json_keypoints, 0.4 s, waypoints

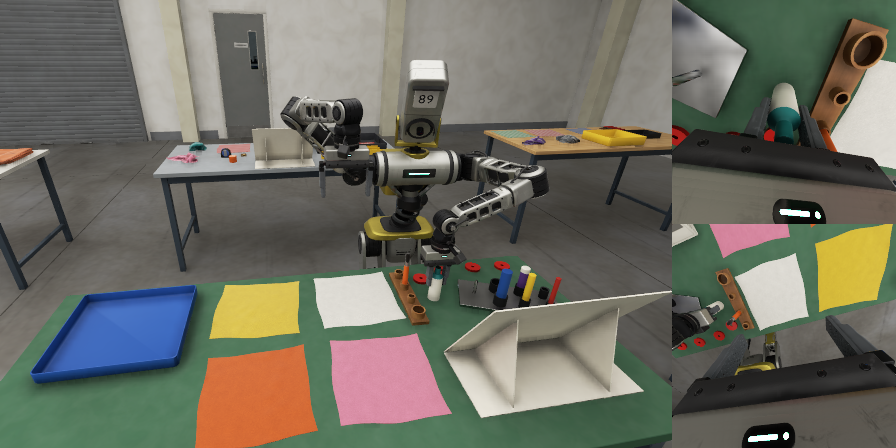R 389 -299 379, 0 0 -100, 0 -100 0, 110. L 388 -3 66, 0 0 -100, 3 -100 0, 38. Base. Camera 1303 -429 738, -89 10 -44, 11 99 1
{"right": {"points": [389.3, -299.3, 498.7, 389.3, -234.3, 378.7, 389.3, -364.3, 378.7]}, "left": {"points": [388.2, -2.6, 186.3, 388.6, -31.9, 66.4, 387.0, 25.8, 66.2]}, "base": [0.0, 0.0, 0.000]}

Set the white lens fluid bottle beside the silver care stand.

{"left": {"points": [388.2, -2.6, 194.3, 388.5, -28.3, 74.4, 387.1, 22.3, 74.2]}}
